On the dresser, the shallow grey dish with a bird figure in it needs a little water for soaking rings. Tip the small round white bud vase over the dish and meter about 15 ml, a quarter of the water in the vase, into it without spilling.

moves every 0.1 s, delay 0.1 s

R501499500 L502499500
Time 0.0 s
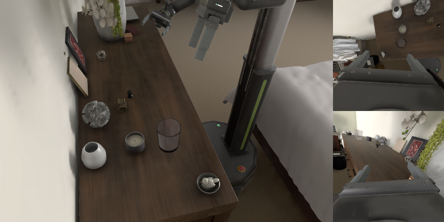C545 R486659566459507409412469537110e571618615 L521583387469591471497530595110e597498377

L501499500501499501500
L499499498502496503500
L496498496503491505500
L492497494505487508500
L488496491508482511500
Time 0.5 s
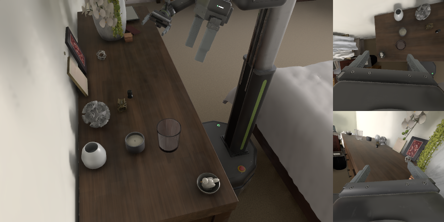C545 R486659566459507409412469537110e571617615 L519582386466590472484524596110e598500376

R501500501 L486495488512477514500
L486495486514474516500
L485496485514472516500
L486496484515472515500
L486496486516473515500
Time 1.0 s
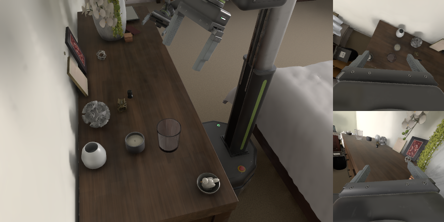C545 R486659565459507409412469537110e571618615 L511580378456586474441494581110e601511370

L486497486517473516500
L488498485517472515500
L489499485518473514500
L489499485519473514500
L489500485519473513500
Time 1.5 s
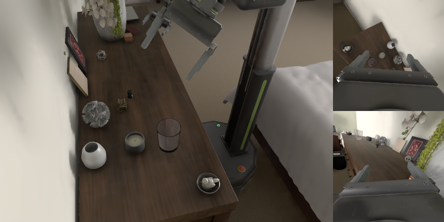C545 R486659566459507409412469537110e571617615 L502580370445580477418454533110e603526365

L490502485519474513500
L490503485520474513500
L491503486520474512500
L491505487521474512500
L491506487522474512500
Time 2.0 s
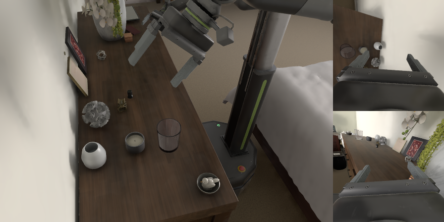C545 R486659566459507409412469537110e571617615 L496581362438575477431434470110e602542362

L491507488522475511500
L491508488522475511500
L491510489523475511500
L491511490523475510500
L491512490523475510500
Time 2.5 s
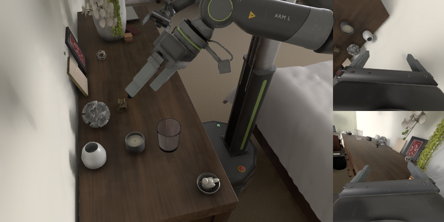C545 R486659566459507409412469537110e571617615 L490587355434572478471449419110e599557362

L491513491524475510500
L491514492524475509500
L491515493524476508500
L491516495524476508500
L491517496524475508500
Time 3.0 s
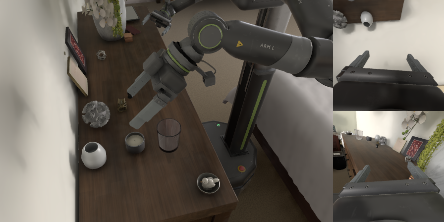C545 R486659566459507409412469537110e571617615 L484595349432570479520491403110e594572364

L490518497525475508500
L490519498525476508500
L490521499525476507500
L490521501525476506500
L489521502525476506500
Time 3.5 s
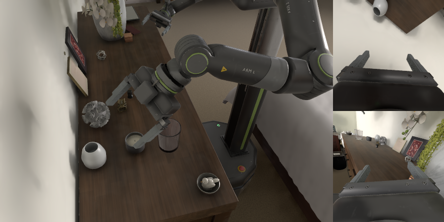C545 R486659566459507409412469537110e571617615 L478606348432570481559539429110e587585368

L489522503525476506500
L489523505526476505500
L489524507526476505500
L489524508525475504500
L489524510525475503500
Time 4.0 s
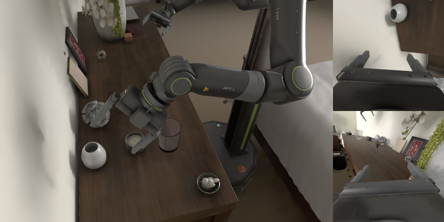C545 R486659566459507409412469537110e571617615 L471621350433573485574567495110e577598376

L489525512525475503500
L488526513525475503500
L488525514525475503500
L489525515525475502500
L489526516525475501500
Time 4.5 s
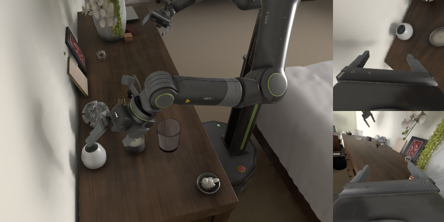C545 R486659566459507409412469537110e571617615 L464634357435576489560559554110e570605383

L489525518525474500500
L490525519524474500500
L491525519523475500500
L494517514516481500500
L498506507507492500500
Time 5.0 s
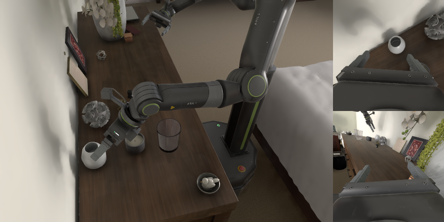C545 R486659566459507409412469537110e571617615 L458649367440579494522523595110e560613394

hold
L502499499500500500500
hold
hold
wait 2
L502498500
